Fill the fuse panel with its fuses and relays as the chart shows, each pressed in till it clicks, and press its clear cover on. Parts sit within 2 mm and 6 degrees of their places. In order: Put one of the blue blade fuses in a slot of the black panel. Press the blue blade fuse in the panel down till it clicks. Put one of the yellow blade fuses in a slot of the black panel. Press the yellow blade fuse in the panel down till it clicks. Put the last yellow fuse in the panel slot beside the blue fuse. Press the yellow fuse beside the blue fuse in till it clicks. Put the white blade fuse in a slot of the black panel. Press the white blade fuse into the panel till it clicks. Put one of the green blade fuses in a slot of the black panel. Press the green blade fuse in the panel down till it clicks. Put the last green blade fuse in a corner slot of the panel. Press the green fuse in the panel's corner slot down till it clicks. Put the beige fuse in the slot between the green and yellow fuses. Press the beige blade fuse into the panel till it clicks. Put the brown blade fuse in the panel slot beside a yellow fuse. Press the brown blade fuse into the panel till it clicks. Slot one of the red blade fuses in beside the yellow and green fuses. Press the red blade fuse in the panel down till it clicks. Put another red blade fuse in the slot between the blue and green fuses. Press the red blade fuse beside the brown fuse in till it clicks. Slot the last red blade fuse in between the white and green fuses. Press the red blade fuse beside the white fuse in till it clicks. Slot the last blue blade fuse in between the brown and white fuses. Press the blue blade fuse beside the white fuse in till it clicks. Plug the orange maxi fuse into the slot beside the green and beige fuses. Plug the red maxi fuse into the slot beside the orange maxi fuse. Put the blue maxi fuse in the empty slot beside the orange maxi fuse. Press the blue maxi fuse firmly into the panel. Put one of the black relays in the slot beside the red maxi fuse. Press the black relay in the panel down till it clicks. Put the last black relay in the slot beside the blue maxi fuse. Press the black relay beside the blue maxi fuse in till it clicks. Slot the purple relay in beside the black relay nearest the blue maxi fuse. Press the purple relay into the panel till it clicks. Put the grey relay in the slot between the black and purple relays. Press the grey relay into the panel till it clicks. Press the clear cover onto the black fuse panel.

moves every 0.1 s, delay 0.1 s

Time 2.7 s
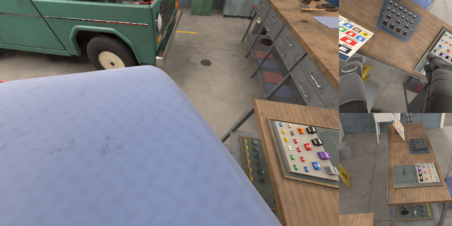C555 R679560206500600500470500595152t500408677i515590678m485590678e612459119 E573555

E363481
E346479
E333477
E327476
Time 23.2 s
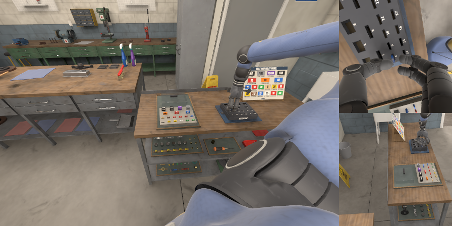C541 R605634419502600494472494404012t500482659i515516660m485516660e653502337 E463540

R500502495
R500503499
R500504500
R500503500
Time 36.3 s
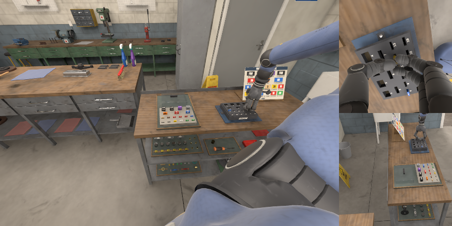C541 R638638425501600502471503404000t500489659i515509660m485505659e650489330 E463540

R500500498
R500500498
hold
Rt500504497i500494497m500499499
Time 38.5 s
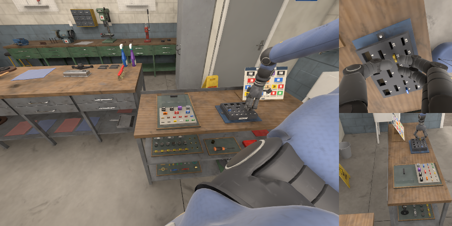C541 R638635424501600498471499404012t500482659i515517660m485516660e648488331 E463540

R500497485493499501500
R500499489496500500500
R500502494
R500503498
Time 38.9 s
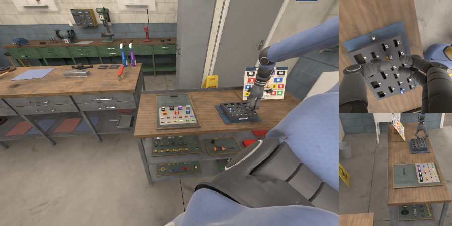C541 R638635420501600492471493404012t500482659i515517660m485517660e647487332 E463540

R500504500
R500504500
R500504500
R501505500
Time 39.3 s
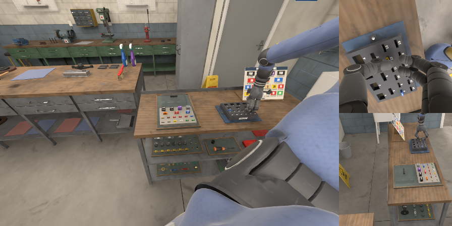C541 R638637420501600492471493404010t500484657i515517660m485517660e647488333 E463540

R501506500
R501507499t500497503
R500508498t500496504
R500509498t500494506
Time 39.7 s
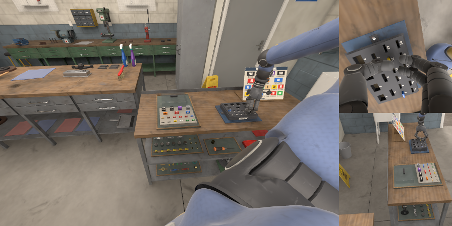C540 R639638421501600493471493404008t500486655i515517660m485517660e648490334 E463540

R500510497
R500513497t500492508
R500515497t500491509
Rt500490509
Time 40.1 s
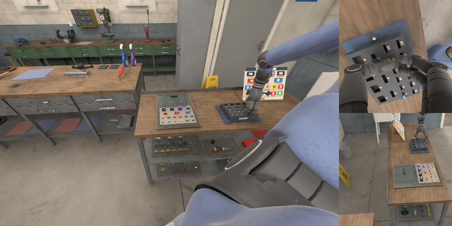C540 R639640422501600493471494404007t500486654i515517660m485517660e648491335 E463540

Rt500489511
Rt500488511
Rt500487512
R499509496t500486513
R499502496t500485513
R497493497t500484513
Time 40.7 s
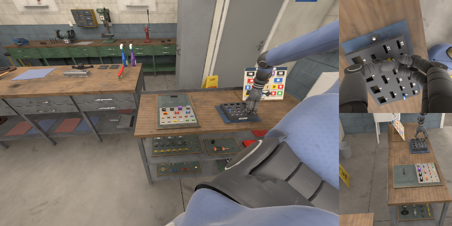C540 R639639422501600493471494404009t500485655i515517660m485517660e648490335 E463540

R487485496t500484512
R475480495
R461484493501500500500t500497501
R451492490502500500500t500509493
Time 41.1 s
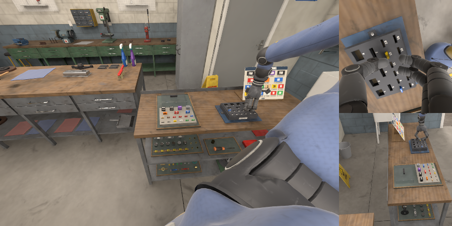C541 R631633419501600493471493404024t500470668i515517660m485517660e646486331 E463540

R447497489502500501500t500512491
R446499490502500501500
R446499491502500501500t500505496
R445499491502500501500
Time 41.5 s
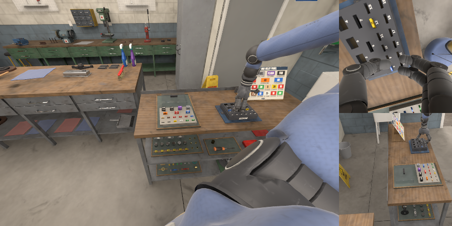C541 R612632416501600496471496404014t500480660i515517660m485517660e647487332 E463540

R445499490502500501500
R445499490502500501500
R445499490502500501500
R445499490502500501500
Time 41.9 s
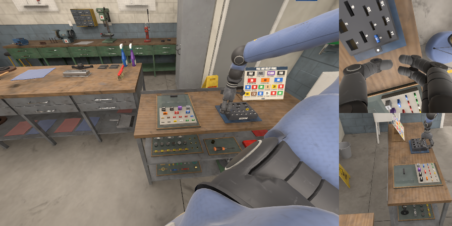C541 R585632411501600499471500404012t500482658i515517660m485517660e646493340 E463540

R445499490502500501500
R447499491502500501500e491518526
R452500491502500501500
R458499492502500501500e493524523
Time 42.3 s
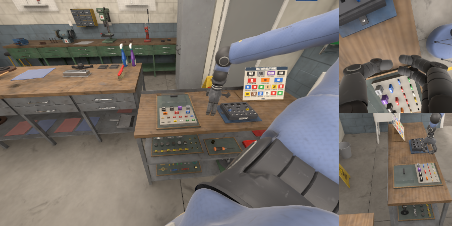C541 R562633408501600503471503404012t500482658i515517660m485517660e641500350 E463540

R461499493e493525523
R464499493501500501500
R465499493502500501500
R465498494e472482517
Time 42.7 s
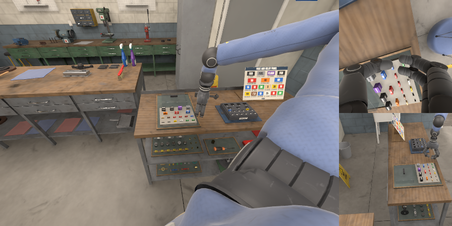C541 R545633404500600505471505404012t500482658i515517660m485517660e635504360 E463540

R462498493501500500500e460469519
R459498492502500500500e460474519
R456498492e463485520
R452498492502500502500e459486520
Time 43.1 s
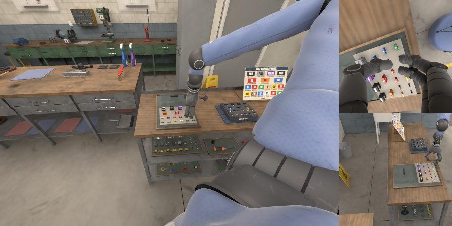C541 R529633402501600508471508405012t500482658i515517660m485517660e615491369 E463540

R452502491502499502500
R458509492502499502500
R470514494
R485516497
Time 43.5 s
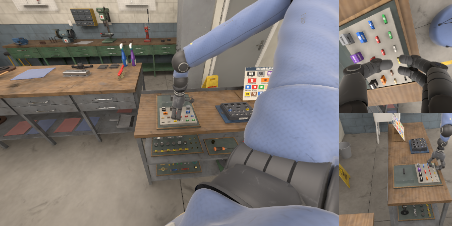C541 R510636399500599510471510405012t500482658i515517660m485517660e596487377 E463540

R496513499
R500506498
hold
hold
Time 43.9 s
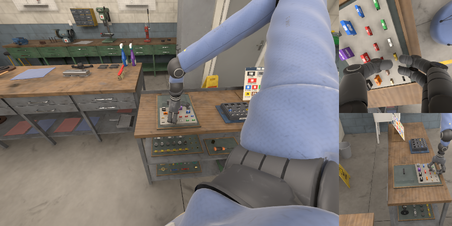C541 R508641398499599510471510405012t500482658i515517660m485517660e594488379 E463540

hold
hold
hold
hold
R500502500
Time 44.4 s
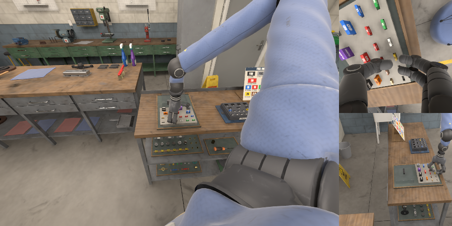C541 R508640398499599510471510405012t500482658i515517660m485517660e594489379 E463540

R500505501
R500507500
R499508499
R499507498
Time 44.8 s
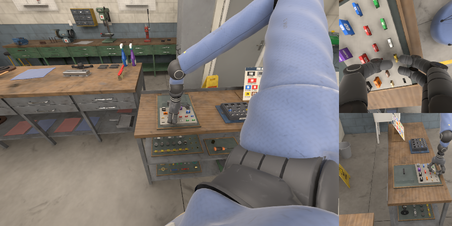C541 R508643399499599510471510405012t500482658i515517660m485517660e593490380 E463540

R500504497
hold
hold
hold
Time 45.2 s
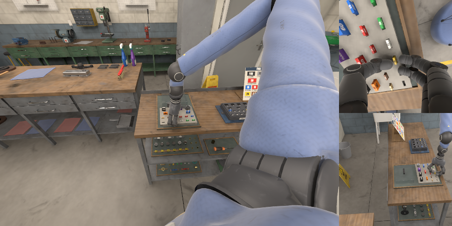C541 R508645398499599510471510405012t500482658i515517660m485517660e593491381 E463540

Rt500504500i500495500m500495500
hold
Rt500504500i500495500m500495500
Rt500504500i500495500m500495500
Ri500495500m500495500
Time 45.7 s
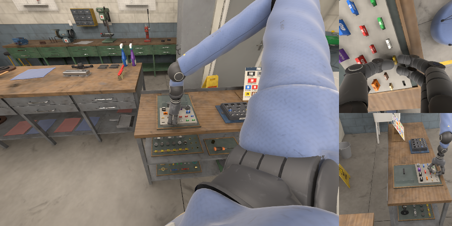C541 R508645398499599510471510405003t500486658i515512660m485512660e593491381 E463540

Rt500504500i500495500m500495500
Rt500501500m500497500
Rt500501499i500499499m500500499
Rt500502497i500497497m500500498
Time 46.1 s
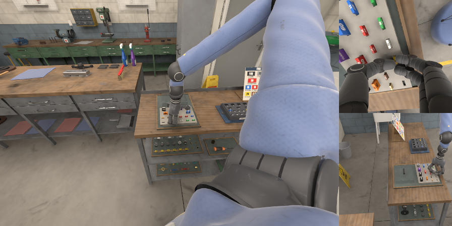C541 R508645398499599510471510405000t500488659i515508661m485507660e593491381 E463540

Rt500503497
Rt500504498i500496498m500498500
R500495498
R500488497
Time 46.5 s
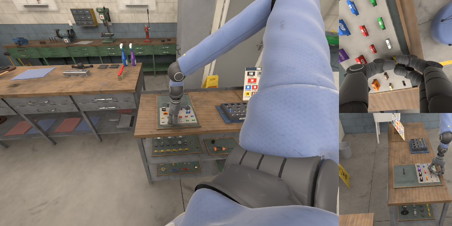C541 R508645398499599510471510405000t500489658i515509661m485506659e593491381 E463540

R500478497
R501469497
R509471499
R521480502499500499500
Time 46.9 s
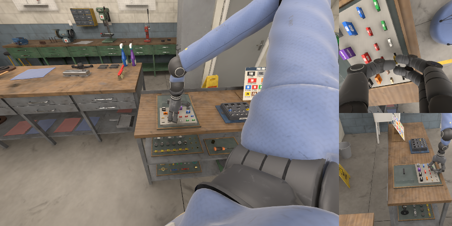C541 R508637398499599511471510405000t500489658i515509661m485505659e596487377 E463540

R535489505
R545494507498501499500
R549497506498501499500
R545499505498500499500
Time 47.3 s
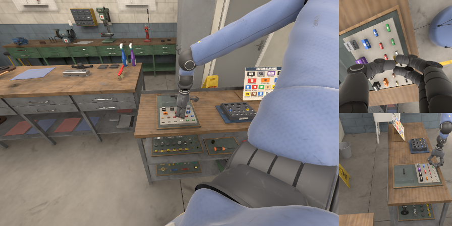C541 R522632400499600509471508405000t500489658i515509661m485505659e613490370 E463540

R542499504498500499500
R541499504e526501478
R542499505499500499500e510476475
R546497506498500498500e505469473
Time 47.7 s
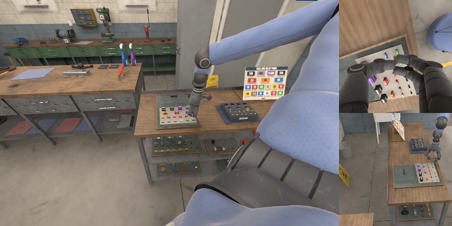C541 R542632403498600505471505404000t500489658i515509661m485505659e630492357 E463540

R551497506498501499500e513483472
R554498506498501499500e519492473
R555498507e516494476
R554498507498500499500e512493479
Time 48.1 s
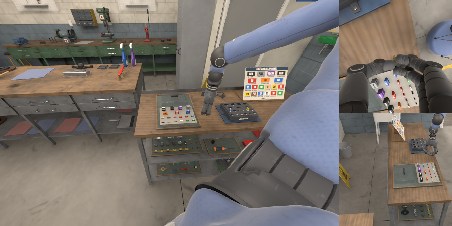C541 R565632407499600502470502404000t500489658i515509661m485505659e637485344 E463540

R553497506498500499500e509492481
R553498506498501499500e506493485
R553498506498501499500
R550498506498500499500
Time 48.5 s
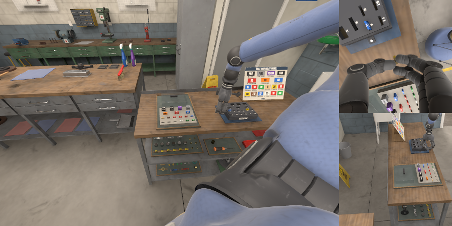C541 R588632410499600498470498405000t500489658i515509661m485505659e641481336 E463540

R543500505498500499500
R532504504
R518509502
R507510499500500499500
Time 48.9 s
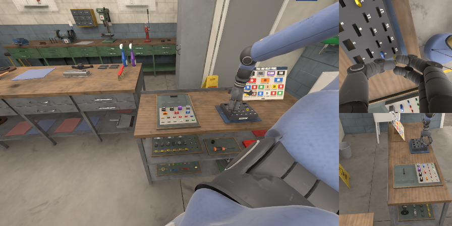C541 R605634413499600496470496405000t500489658i515509661m485505659e642482334 E463540

R501505498
hold
hold
hold
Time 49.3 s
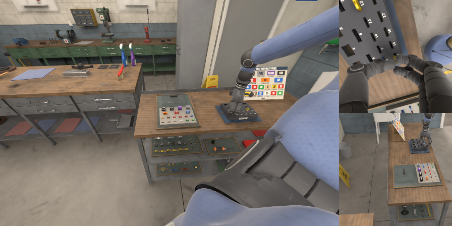C541 R606636413500600496470496405000t500489658i515509661m485505659e642482335 E463540

Rt500505497i500493496m500498498
R500499499t500507496i500492495m500497498
hold
Ri500491495m500497499
hold
Rt500507496i500490495
R501498498
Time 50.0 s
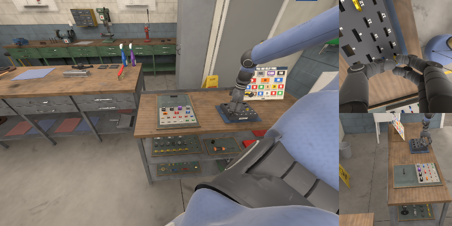C541 R606636413500600496470496405000t500489658i515509661m485503658e642482335 E463540

R501498498501499500500
R501500498
R501501498
R500502499
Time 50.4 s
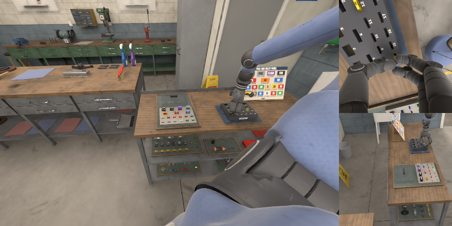C541 R606637413500600497471497404000t500489659i515509661m485503658e642482335 E463540

R499502499
R499501499
R500500498
hold
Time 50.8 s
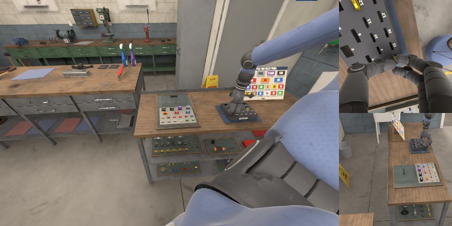C541 R606638413500600497471497404000t500489659i515509661m485503658e642483335 E463540

hold
hold
Rt500504498i500495497m500499499
Rt500499500i500499500m500499500
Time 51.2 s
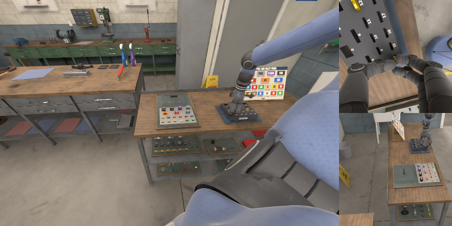C541 R606638413500600497471497404000t500489659i515509661m485503658e642483335 E463540

Rt500498500i500502500m500502500
Rt500497500i500503500m500503500
Rt500496500i500505500m500505500
Rt500493500i500507500m500510501
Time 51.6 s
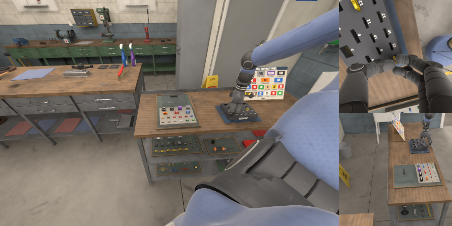C541 R606638413500600497471497404000t500487659i515511661m485505658e642483335 E463540

Rt500496500i500505499m500510501
Rm500508502
hold
Rm500502501
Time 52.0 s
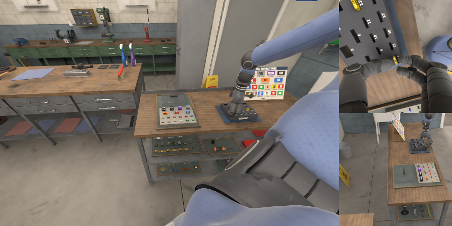C541 R606638413500600497471497404011t500482659i515516660m485515659e642483335 E463540

hold
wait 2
R499493499
R499489499
R500489497499499500500
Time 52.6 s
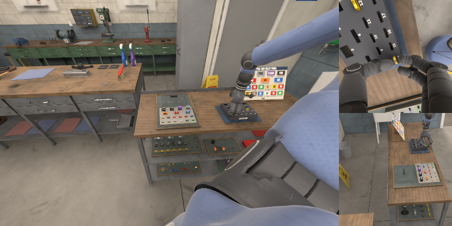C541 R606636413500600497471497404011t500482659i515517660m485516660e642482334 E463540

R500493494497499500500
R501496489496500499500
R501497485497500499500
R500499488
